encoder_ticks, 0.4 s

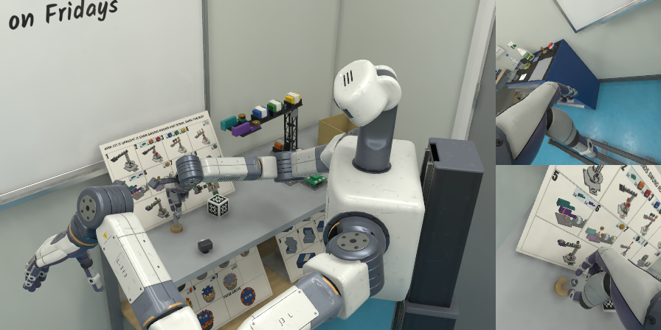R joints 44 41 -45 95 20 -100 83, 602 -334 73, 0 0 -100, 60 -80 0, 16, tips 15 25 125, 15 69 125, 6 44 74, -10 40 66, -21 39 60. L joints 80 55 -52 100 65 -91 36, 599 309 332, 0 0 -100, -100 0 0, 96, tips 15 12 123, 21 -106 124, 4 -106 125, -13 -107 122, -28 -104 102. Torso joints 632. Base. Camera 121 1047 1039, 16 -86 -48, -98 -19 1
2553,2515,1532,3132,2275,915,2994,16,15,25,125,15,69,125,6,44,74,-10,40,66,-21,39,60,2957,2679,1452,3183,2789,1018,2454,96,15,12,123,21,-106,124,4,-106,125,-13,-107,122,-28,-104,102,632,0,0,2048

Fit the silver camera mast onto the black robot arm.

2541,2512,1528,3122,2266,932,2999,3,15,33,123,15,62,124,7,44,72,-10,40,63,-21,39,58,2957,2679,1452,3183,2789,1018,2454,96,15,12,123,21,-106,124,4,-106,125,-13,-107,122,-28,-104,102,632,0,0,2048
